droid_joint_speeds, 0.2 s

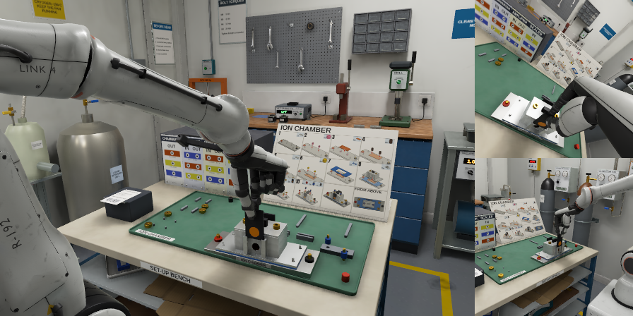R joints 13 -19 131 0 31 -20, 525 -70 154, 9 -1 -100, 99 -13 9, 0, tips 21 54 177, 23 76 178, 9 64 89, -15 61 79, -31 59 72. Torso joints 439. Base. Camera -169 -343 491, 88 40 -27, 40 -91 -3

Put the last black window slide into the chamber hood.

[0.00, 0.02, 0.03, 0.03, -0.05, 0.00, 1.00, 0.007, -0.001, 0.002, 0.000, 0.000, 0.000, 0.000, 0.000, 0.000, 0.000, 0.000, 0.000, 0.000, 0.000, 0.000, 0.000, 0.000, 0.000, 0.00]
